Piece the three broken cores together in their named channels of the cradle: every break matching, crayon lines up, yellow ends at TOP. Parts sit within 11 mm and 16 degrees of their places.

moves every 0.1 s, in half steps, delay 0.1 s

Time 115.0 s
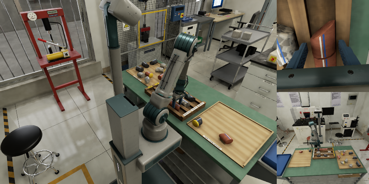C538 R570714481500600500419500441060e555578442

R545460441500508500500
R563476420500510500508
R575490406500510500500
R581496399499512502500
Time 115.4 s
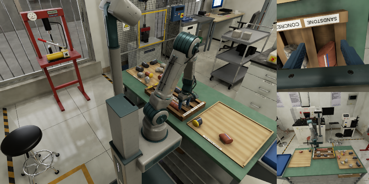C538 R581706467500600501416500446068e552573430

R584500396497512500500
R584502396498512499500
R583504397500512500500
R584502396500512500500
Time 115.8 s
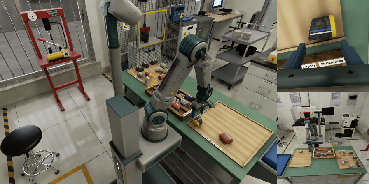C538 R599706445500600500411500454068e557573419

R584502396498512499500
R581504396498512499500
R581504399498512499500
R579504402498512499500
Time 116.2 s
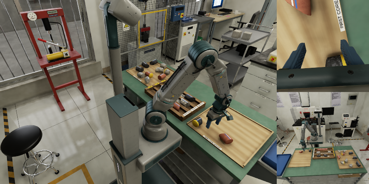C538 R618707422500600500407500462068e565576409

R569502417498510499500
R553502435500508500500
R535502456
R521502473498502499500
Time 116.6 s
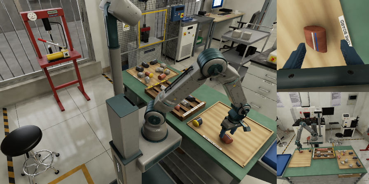C538 R631708405500600500405500469068e573581401

R510500488498502499500
hold
hold
hold
R502500507
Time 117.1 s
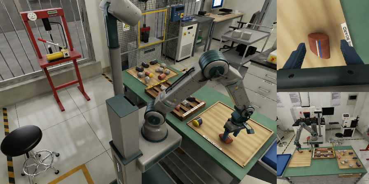C538 R633708403500600500405500469068e574582399

R507500514
R508506515500498500500
R507512514
R503524508
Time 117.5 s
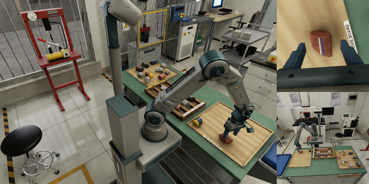C538 R634708405500600500405500469068e575583400

R502536501
R500538500501500498500
R500530500
R500520500
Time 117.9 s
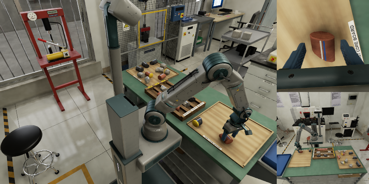C538 R635715406500600500405500468068e580586400

R500512500
R500506500
hold
hold
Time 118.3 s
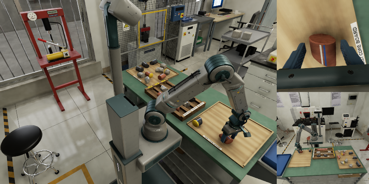C538 R635718406501600500405501469068e582588400

hold
R500500500500500500470
hold
hold
hold
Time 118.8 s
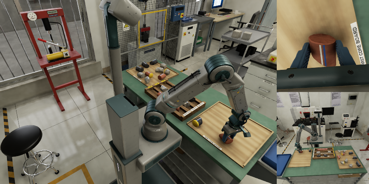C538 R635718406501600500405501469049e582588400

R500492500
R499478502
R492456509500498500500
R482434521
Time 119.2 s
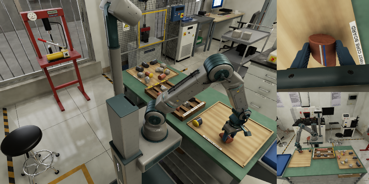C538 R634715406501600500405501468049e581587400

R464428543500498500500
R446440567502496501500
R432462586500494503500
R424482595499492502500
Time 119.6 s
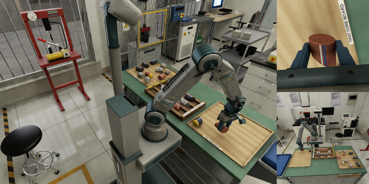C538 R625702417501600501406501466049e568578404

R418494599500492500500
R417498600500492500500
R420498600502492501500
R420498600502492501500
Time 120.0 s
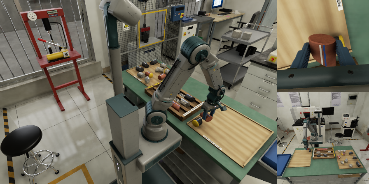C538 R608700439501600500408500460049e558573414

R417498600502492501500
R417498600500492500500
R420498600500494500500
R420498600502494501500
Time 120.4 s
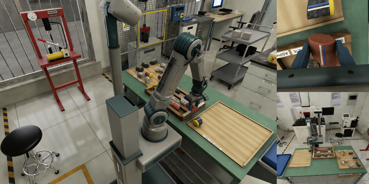C538 R590700461500600500411500455049e552571422

R420498600502492501500
R420498600502492501500
R419500601502492501500
R419498601502492501500
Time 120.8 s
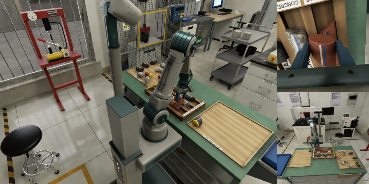C538 R572700483500600500413500450049e549572431

R419498601500492500500
R420498600500492500500
R420498600502494501500
R422496597502494501500
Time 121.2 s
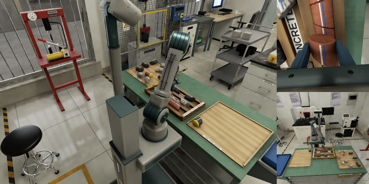C538 R554700505500600499416500445049e548575444

R429496586502494501500
R439498571502494501500
R457498553
R474498533501498498500
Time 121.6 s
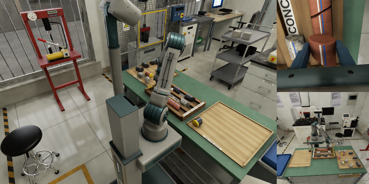C538 R539700523499600500419499442049e545581456

R486498517
R495498506502498501500
R500498500
hold
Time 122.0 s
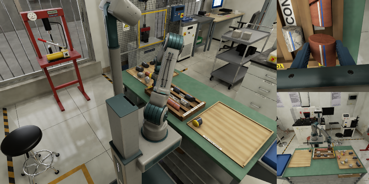C538 R537700526499600500419500441049e544582459

hold
R500508497498500499500
R501518496498502499500
R503530497
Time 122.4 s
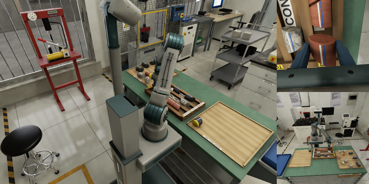C538 R537701526500600500419500441049e544583460

R503540497
R504544495
R503544497
R503538497
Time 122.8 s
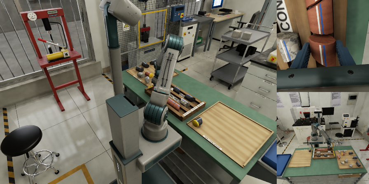C538 R538710525500600500419500441049e545586464

R503532497
R500522497
R500514497
hold
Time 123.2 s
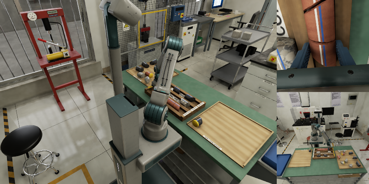C538 R538717524500600500419500441049e546589468

hold
R501500498500500500511
hold
hold
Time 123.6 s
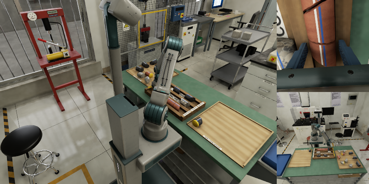C538 R538717524500600500419500441060e546590469

hold
R500498500
R500488500
R501476498
R504460495500502500500
R506450490500506500500
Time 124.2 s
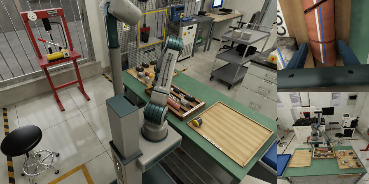C538 R538715524500600500419500441060e546588467

R520458470500516500500
R536474446500528500508
R552488424500542500500
R565498408500552500500
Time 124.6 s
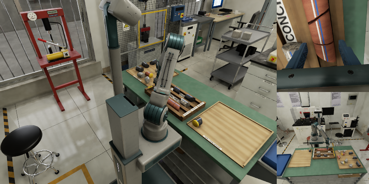C538 R542706518500600500412500452069e545582458

R570502399500556500500
R573502396500558500500
R571500395500558500500
R571502395500558500500
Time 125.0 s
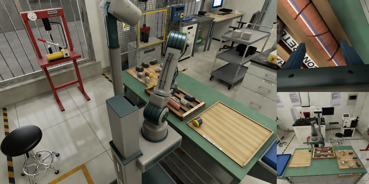C538 R557706497500600500400500491068e546575445

R574502395499558502500
R574502398499556502500
R573502396498556499500
R573504396498558499500
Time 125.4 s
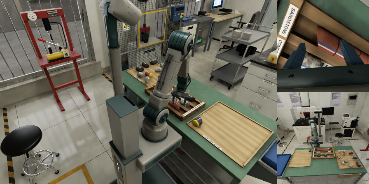C538 R573706474500600500406499535068e547572434

R570504399500558500500
R569504404500554500500
R559502416498546499500
R546502434498536499500
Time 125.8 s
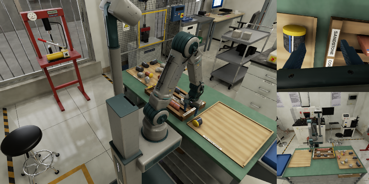C538 R589707452500600501429499571068e551572427

R532502456500526500500
R521500473500516500500
R509500487
hold
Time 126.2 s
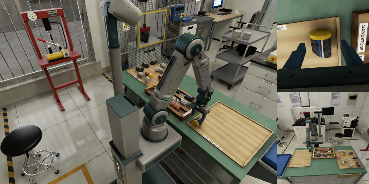C538 R597707441500600500446500584068e554572424

hold
hold
R505508504
R509516508500502500500
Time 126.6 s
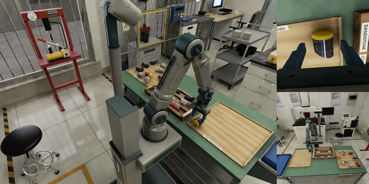C538 R597708441500600500446500584068e554572424

R510528506
R509536505
R504536501
R502530501
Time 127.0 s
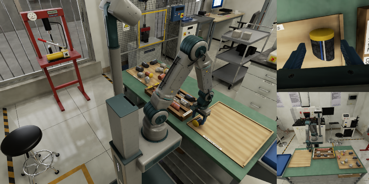C538 R599714442500600500447500585068e561575426

R500520500
R500512500
R500506500
hold
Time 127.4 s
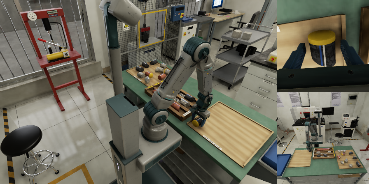C538 R599718442500600500447500585068e565578428

hold
R500500500500500500470
hold
hold
hold
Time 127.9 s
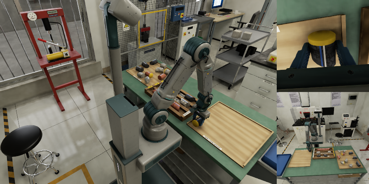C538 R599718442500600500447500585049e565578428

R500496500
R500486500
R497470503500502500500
R493446518498508499500
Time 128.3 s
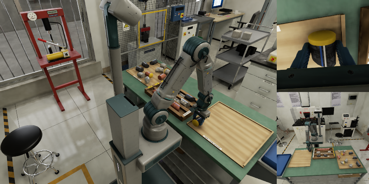C538 R599716442500600500447500585049e564578428

R487428539498514499500
R478434568500524500500
R470452590502532501500
R467474609500538500500
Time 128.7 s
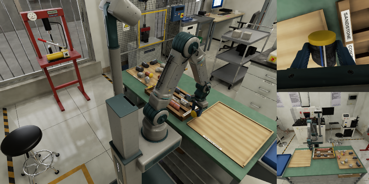C538 R595703453501600500460501591049e552572428

R462490618500542500500
R463498621502544501500
R463498621502546501500
R463498621501546498500
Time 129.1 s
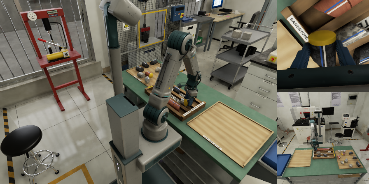C538 R587701479500600499490501600049e547573438

R461498619501544498500
R461498619502544501500
R463498621502544501500
R463500621501544498500
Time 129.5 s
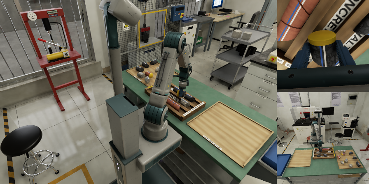C538 R579701505500600499524501597049e544578452

R463500621501544498500
R463498621503544500500
R464498619502544501500
R464498616500544500500
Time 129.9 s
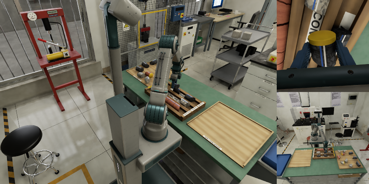C538 R571701532500600499554501584049e539587468

R465498612501542498500
R469498595501536498500
R475498576501528498500
R484498552503518500500
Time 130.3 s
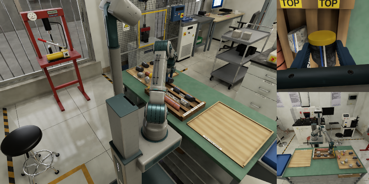C538 R563702554500600499576501565049e533599482

R491498532502510501500
R498498511500506500500
hold
hold
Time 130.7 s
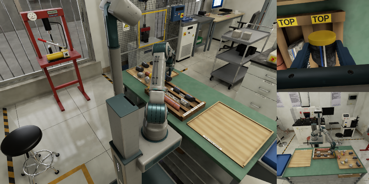C538 R561702560500600499581500559049e532604486

hold
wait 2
R502504501
R500514503502498501500
R499526504
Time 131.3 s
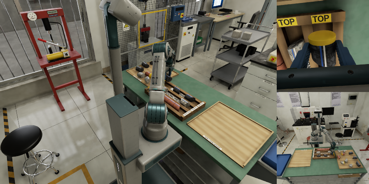C538 R561702560500600499581500559049e532604486

R497534503
R497540503
R497540503
R497534503
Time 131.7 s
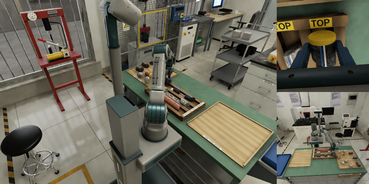C538 R561710561500600500580500559049e533608489

R499526502
R499518502
R499512502
hold
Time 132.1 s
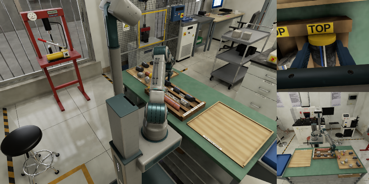C538 R561716562500600500580500559049e533611491

hold
hold
R500500500500500500511
hold
